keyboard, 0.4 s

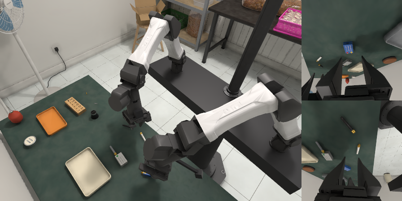R -56 669 460, 17 91 -37, 89 2 45, 34. L 29 672 275, -51 86 11, -22 -1 -98, 53. Camera 741, 1 74 67, 100 -1 0

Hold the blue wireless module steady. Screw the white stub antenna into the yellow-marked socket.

R> a1 f3 s3 k1 L> a5 s1 j1
